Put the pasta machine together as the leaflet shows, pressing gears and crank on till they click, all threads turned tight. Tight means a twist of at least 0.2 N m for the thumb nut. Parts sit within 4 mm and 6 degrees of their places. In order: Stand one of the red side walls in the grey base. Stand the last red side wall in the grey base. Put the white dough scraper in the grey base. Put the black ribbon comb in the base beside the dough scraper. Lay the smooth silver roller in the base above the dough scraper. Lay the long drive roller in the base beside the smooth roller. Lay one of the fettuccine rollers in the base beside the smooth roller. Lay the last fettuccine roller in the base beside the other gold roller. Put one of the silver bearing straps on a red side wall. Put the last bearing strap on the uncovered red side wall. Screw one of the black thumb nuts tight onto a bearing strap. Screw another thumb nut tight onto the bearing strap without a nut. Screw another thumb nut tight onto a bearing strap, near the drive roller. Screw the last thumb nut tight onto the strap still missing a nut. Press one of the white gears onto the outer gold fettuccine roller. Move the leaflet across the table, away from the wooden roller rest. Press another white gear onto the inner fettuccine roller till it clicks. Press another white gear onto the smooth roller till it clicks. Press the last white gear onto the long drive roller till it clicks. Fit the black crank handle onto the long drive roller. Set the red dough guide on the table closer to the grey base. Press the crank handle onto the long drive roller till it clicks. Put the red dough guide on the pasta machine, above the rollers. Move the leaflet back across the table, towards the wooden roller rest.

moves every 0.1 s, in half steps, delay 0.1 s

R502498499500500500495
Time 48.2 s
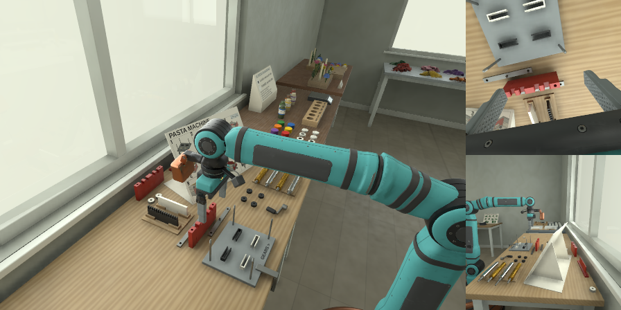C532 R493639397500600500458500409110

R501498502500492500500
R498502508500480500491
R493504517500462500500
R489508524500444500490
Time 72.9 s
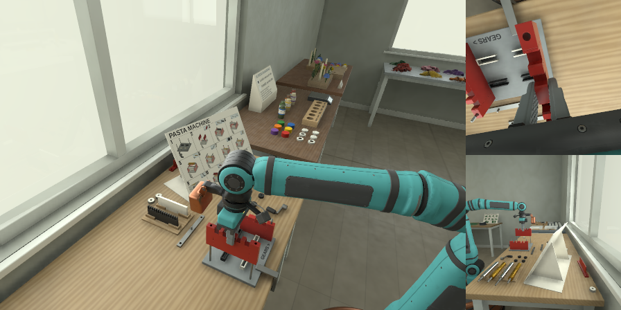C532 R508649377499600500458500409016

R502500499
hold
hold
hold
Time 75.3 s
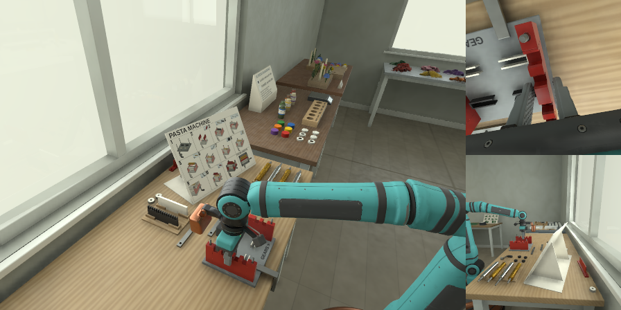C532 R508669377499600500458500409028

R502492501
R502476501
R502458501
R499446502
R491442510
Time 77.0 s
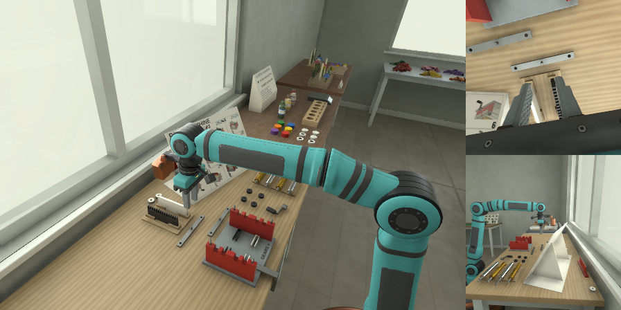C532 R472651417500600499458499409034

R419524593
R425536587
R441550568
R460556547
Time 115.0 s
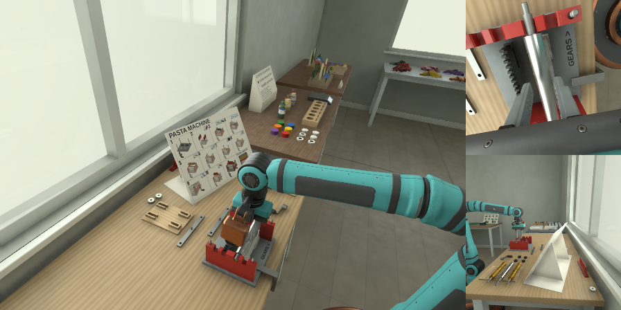C532 R522660397500600500591500458031

R542480610
R543486618
R545492621502502501500
R545494621
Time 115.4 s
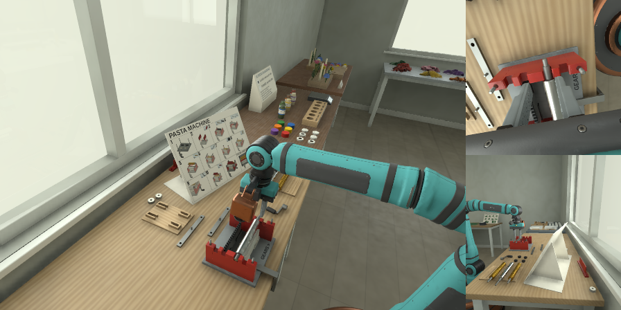C532 R528657416500600500591500457034

R546496621
R544498623502502499503
R544500623
R545498621
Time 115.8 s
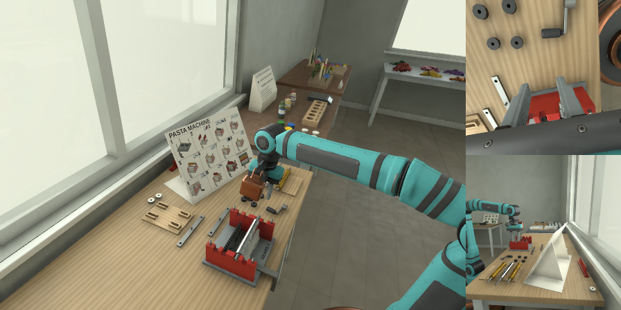C532 R536656438500600500590500456037

R545498621
R545498621
R545500621
R545500621500502500500
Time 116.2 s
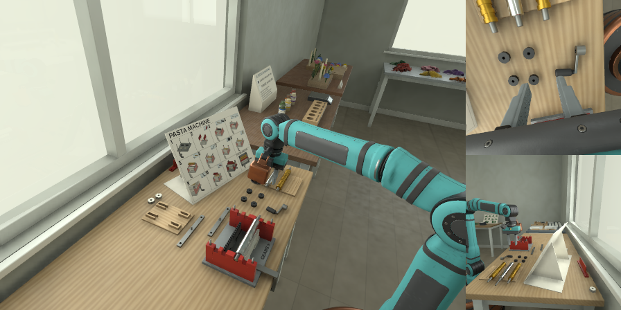C532 R543656459500600500590500456037

R545504621
R545510621501502498503
R543520618
R540532613
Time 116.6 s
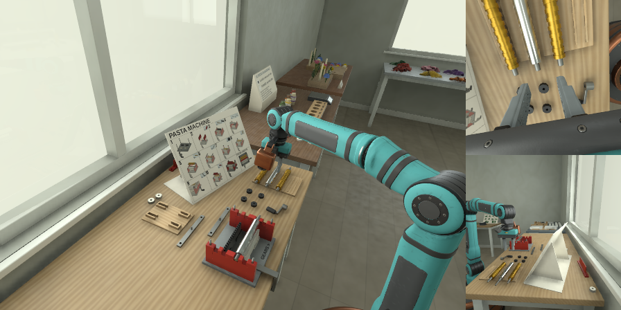C532 R550658481500600500589500455040

R534546593
R526558570502502501500
R516558540
R508548517
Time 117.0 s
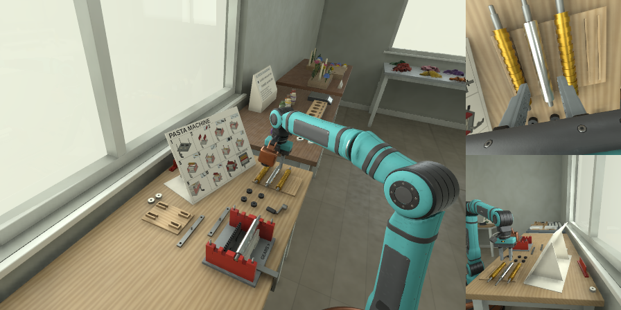C532 R556666497500600500589500455040

R503530503
R501512498
hold
hold
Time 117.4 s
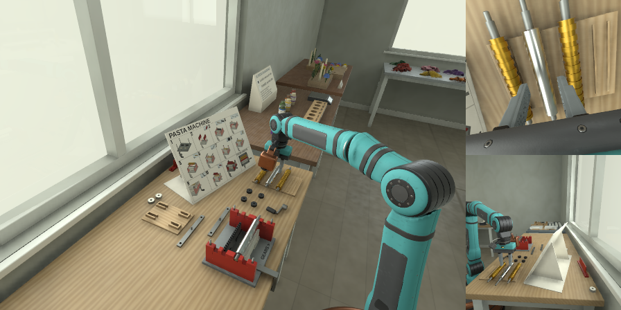C532 R556672499500600500589500454040

hold
hold
hold
R499496496
R500496494
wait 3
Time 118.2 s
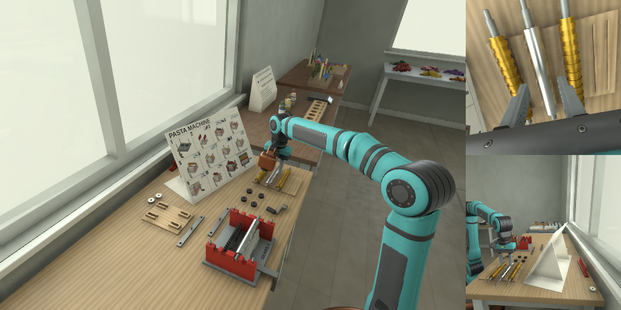C532 R556672499500600500589500454040

R501516498
R501534498500498500497
R500546500
R500542500
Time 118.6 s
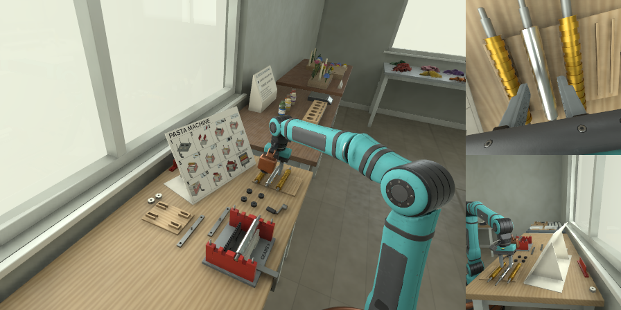C532 R556676499500600500589500455037

R501526498
hold
hold
R501496498500500500463
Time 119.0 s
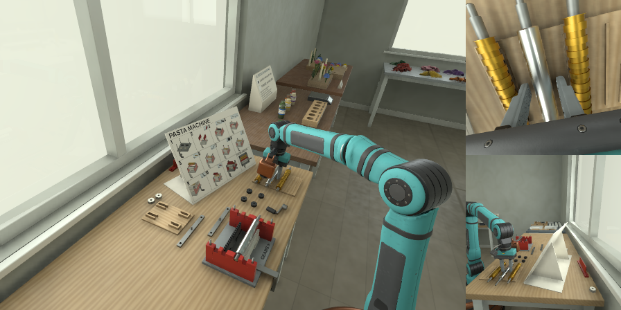C532 R556681499500600500589500455037

hold
hold
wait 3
R501482496
R500464494
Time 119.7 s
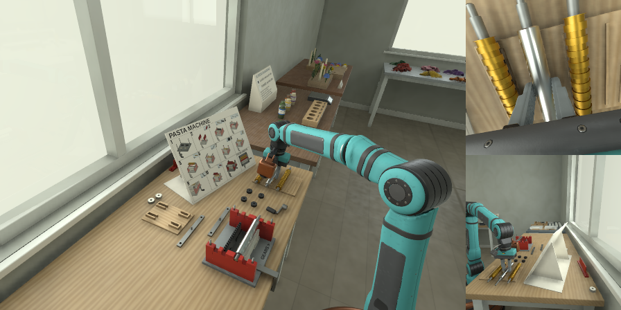C532 R556681499500600500589500455024

R495440476503500505500
R487426451505500510500
R479424419508500515500
R473432399510498517500
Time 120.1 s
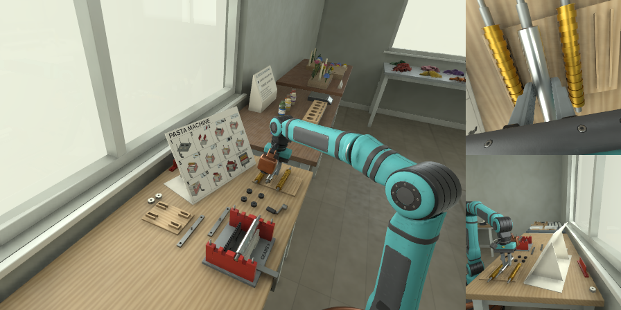C532 R555671494497600502589504455024

R468446387509498521500
R467458382510498522500
R466466378510500524500
R465470376510500524500
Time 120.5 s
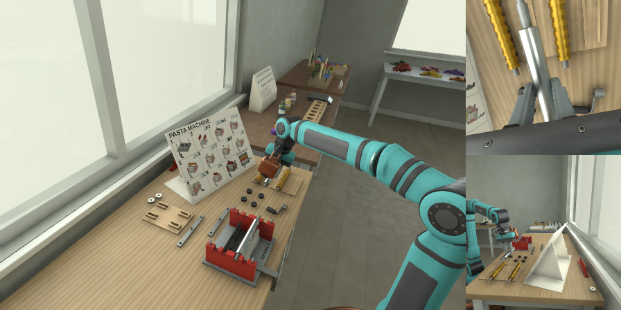C532 R549662474485599508588517457024

R465472376510498524500
R465474376510498524500
R465474376512498522500
R465474374512500524500
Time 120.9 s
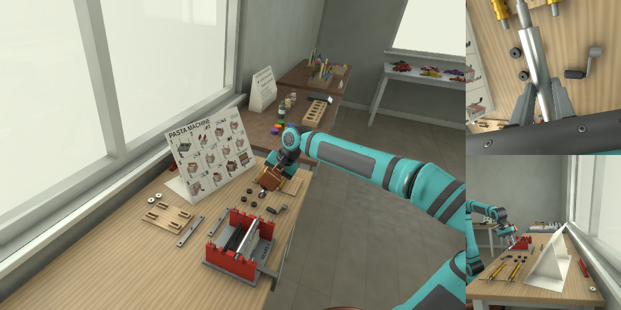C532 R543658453471595514585532458024

R467474374512498524500
R467474374510498524500
R465474376510498524500
R465474376510498524500
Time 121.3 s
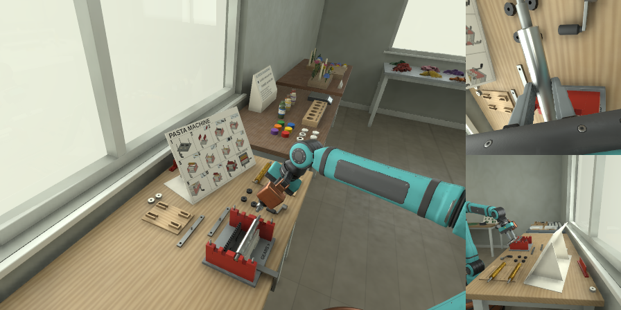C532 R537654431459589520580546462024

R465478376510498524500
R467482376512498524500
R467494376512498524500
R469506381510498524500
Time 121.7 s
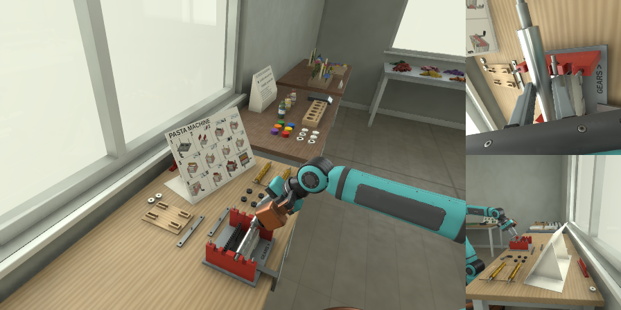C532 R531651409447581526573559466024

R474526401507498519500
R481540428504498514500
R489546459
R495540482
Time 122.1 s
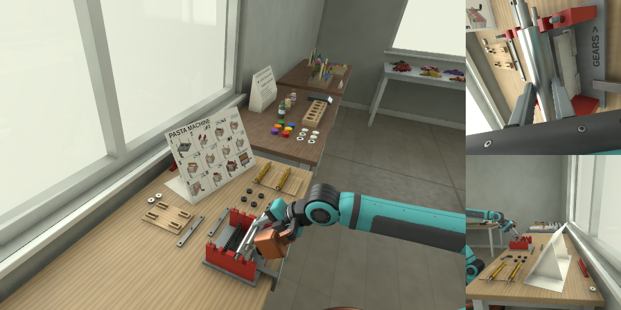C532 R527656393439573529566568469024

R497524495501500502500
hold
R501500498
hold
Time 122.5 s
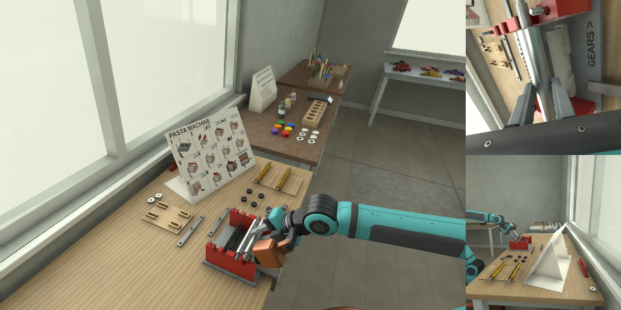C532 R526661392438572529566569469024

hold
hold
hold
R501498502
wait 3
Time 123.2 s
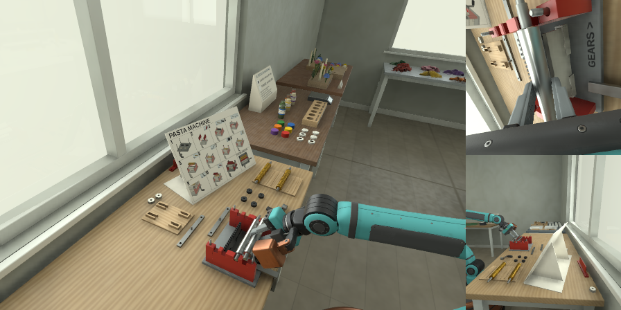C532 R526661392438572529566569469024

hold
R501498498
R501502498
R501506498
R502508499
R502508499
R502508499
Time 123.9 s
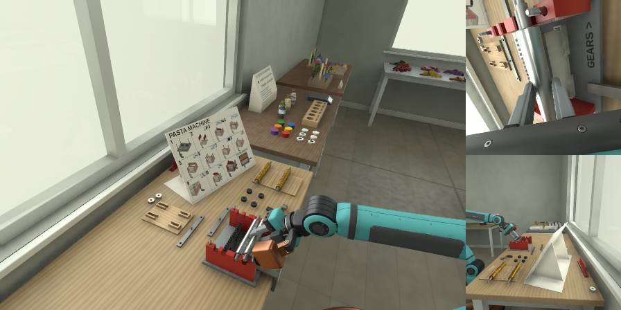C532 R526662392438572529566569469024

R502510499
R502510501
R502510501
R500508500
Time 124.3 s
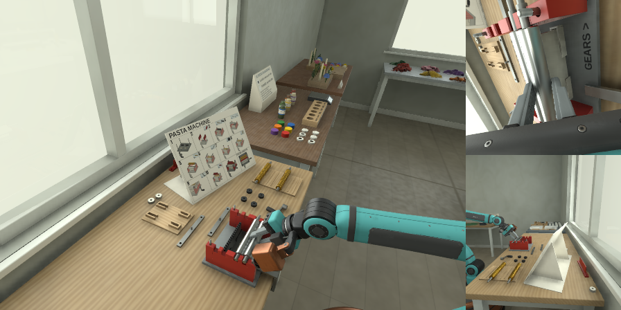C532 R526664392438572529566569469024

R501506498
hold
hold
R500498500
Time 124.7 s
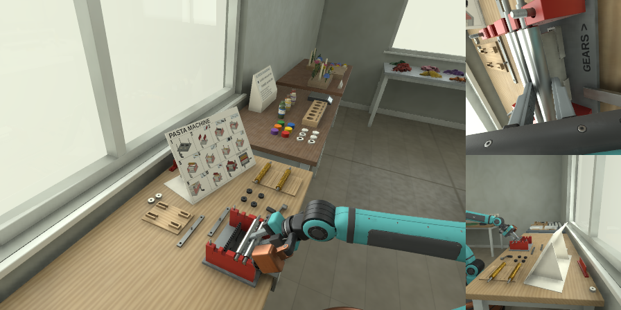C532 R526666392437572530565569470024

hold
hold
hold
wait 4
R502498499500500500510
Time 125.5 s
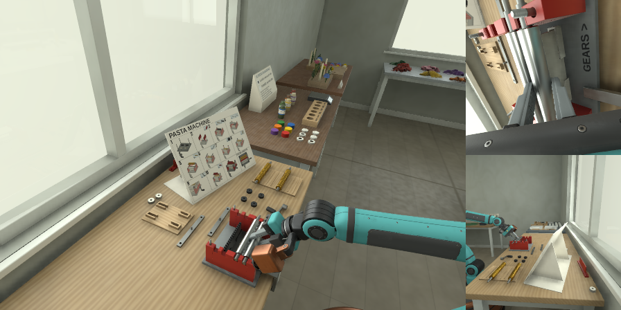C532 R526666392438572529566569470024

R502498501500500500507
hold
R507492498
R515484492
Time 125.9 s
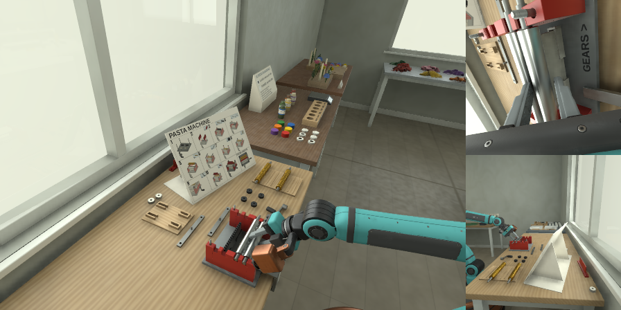C532 R526666392438572529566569470031

R532470490499500498500
R547460495
R564458516496500493503
R578466541493500488500
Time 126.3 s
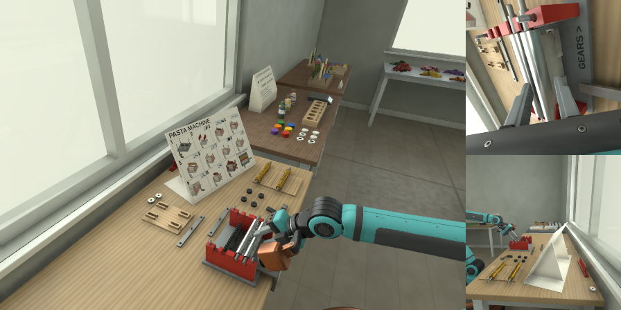C532 R531662391438573529566568469031

R580478562492500483500
R576488576490502483500
R569498580492502483500
R556502574492502483500
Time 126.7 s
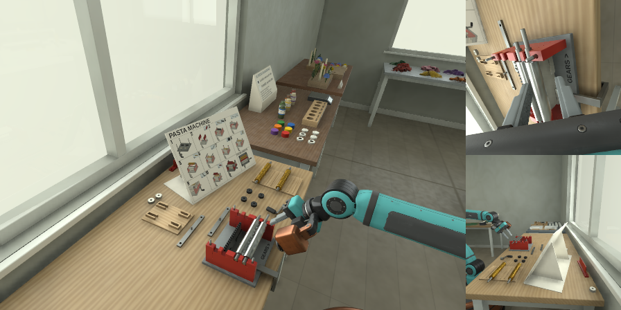C532 R544657400444579526571562467034

R548506566494502484503
R543508566494502484500
R546510578492502483504
R552510594491502481500
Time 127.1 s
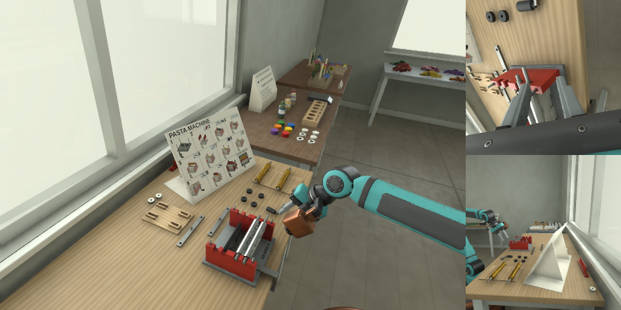C532 R553657412452585522577553464037

R554514609490502478500
R551514621490502476500
R545514625488502476500
R537514627488502476500
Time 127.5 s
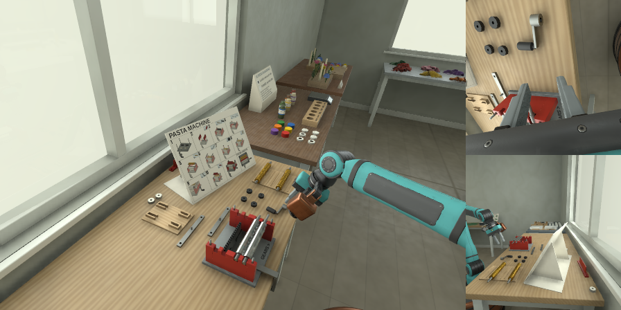C532 R562659429462591517582542461038

R530512627488502476500
R521512623490502476500
R514510612491502479500
R507508591494500484500
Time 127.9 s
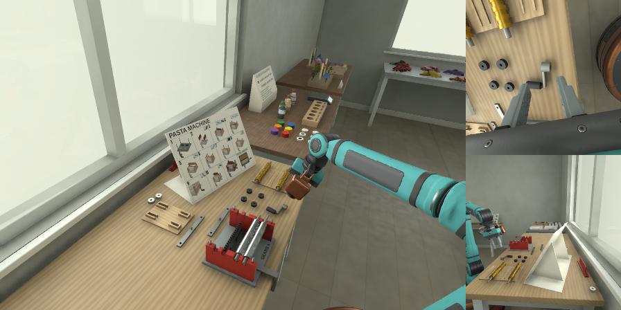C532 R567662452475596511587527458038

R506506574496500486500
R503506576496500486500
R501508590492502483500
R498514610491502481500
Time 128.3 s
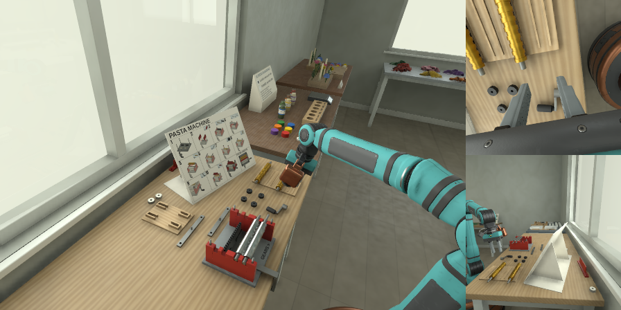C532 R568663467484599507589517457038

R498518616491502481500
R501522604493500481500
R502526580494500486500
R501528546
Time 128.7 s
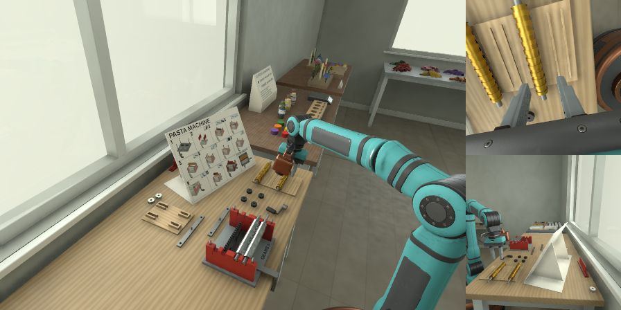C532 R567667487496600501589504455038

R500528521499500496500
R501518504
hold
hold
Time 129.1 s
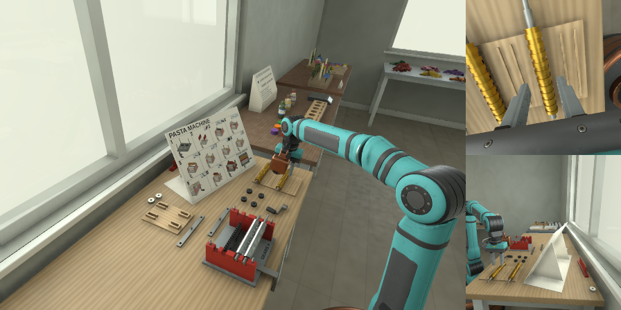C532 R567672493500600499590500456038

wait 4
R501496496
hold
hold
R501498496
hold
hold
R501508498
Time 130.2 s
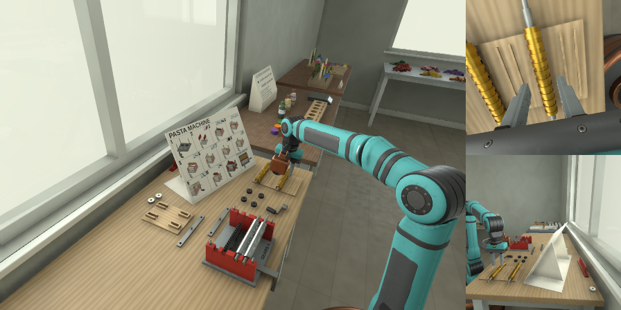C532 R567672493500600500590500456038

R501526498
R501540496502502501500
R499544496
R499532496
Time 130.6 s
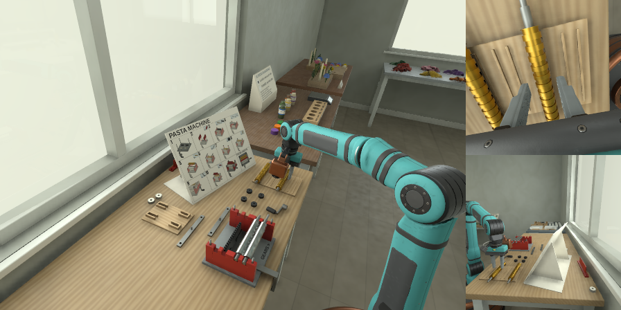C532 R567677493500600500589500455038

R501516498
hold
R501498498500500500462
hold
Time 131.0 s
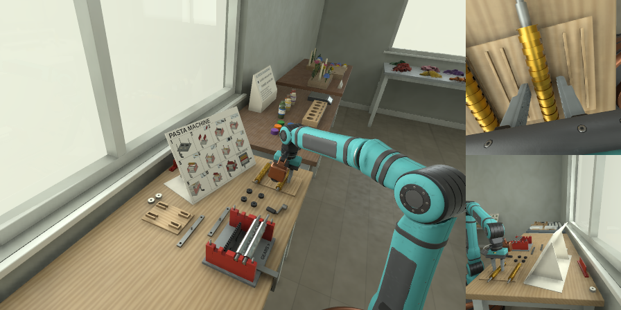C532 R567680493500600500589500455038

hold
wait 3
R501482496
R498466493
R490442478
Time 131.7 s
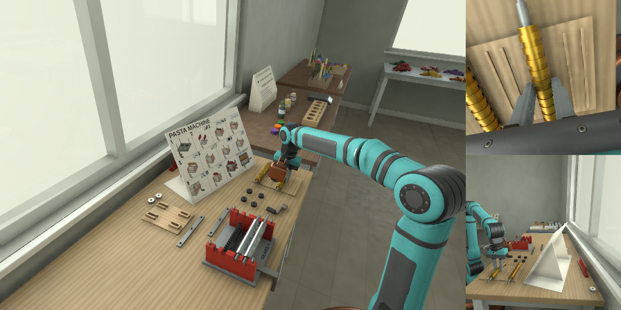C532 R567680493500600500589500455024

R477426458
R462422431499498498500
R451430411
R444446399499498496500
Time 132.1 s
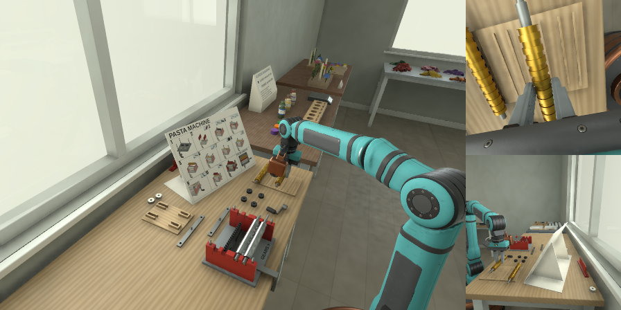C532 R564669487500600500589500455024

R440456396499500498500
R437464393499500498500
R436470390497500497500
R436472388497498497500
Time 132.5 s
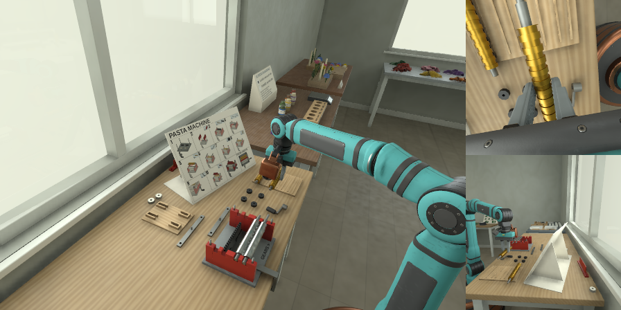C532 R553661469503600499589497455024

R436474388497498497500
R436474388497498497500
R436474390
R436474390497500497500
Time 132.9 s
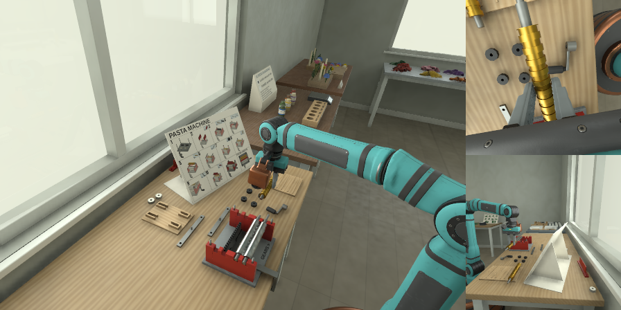C532 R542657450505600498590494456024

R436474390499500498500
R436476388497498497500
R434478388497498497500
R434480388497498497500
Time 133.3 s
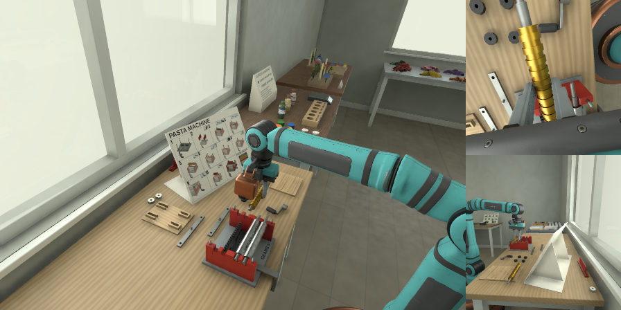C532 R531653430508600498590492457024

R434486390
R436496390497500497500
R440508396497498497500
R449528415
